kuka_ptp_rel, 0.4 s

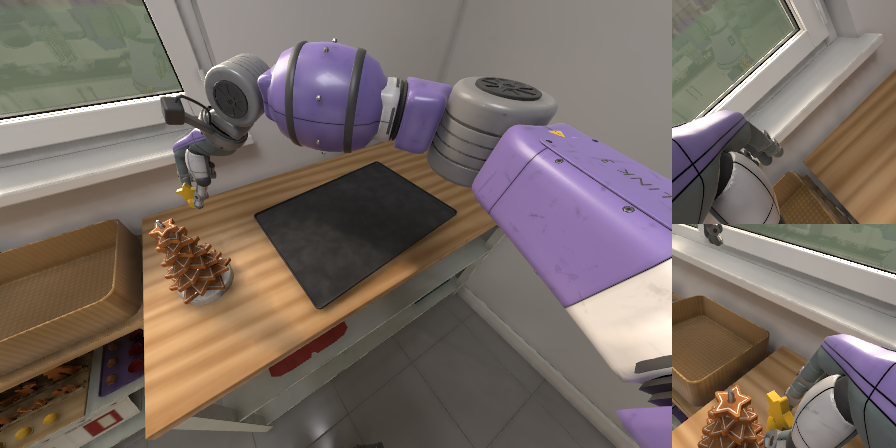R joints 111 7 -86 79 90 -51 38, 485 205 244, -28 29 -91, 73 69 -1, 6, tips 16 32 124, 16 61 125, 7 45 65, -10 42 58. L joints 91 87 -41 105 80 -86 26, 441 447 345, 0 0 -100, -99 -17 0, 96, tips 15 12 123, 21 -106 124, 4 -106 125, -13 -107 122. Torso joints 479. Base. Camera 141 -10 509, 68 -9 -73, -13 -99 0

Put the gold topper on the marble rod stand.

R: PTP_REL {A1 -1.56, A2 -5.38, A3 2.39, A4 -6.88, A5 4.06, A6 -1.82, A7 -10.16}
R: GRIP(0.0)
L: PTP_REL {A1 0.03, A2 -0.05, A3 0.02, A4 0.07, A5 -0.05, A6 -0.08, A7 0.08}
